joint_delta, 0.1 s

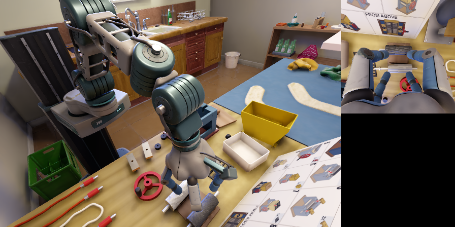R joints -5 13 33 88 -1 51 136, 692 -53 117, 13 -1 -99, -81 -58 -10, 70, tips 0 -44 158, 44 0 158, 0 44 158, -44 0 158. Torso joints 582. Base. Camera 801 -240 524, -53 61 -60, 80 60 -10

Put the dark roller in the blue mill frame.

R502488556441514507508501t500500500i500500500m500500500r500500500
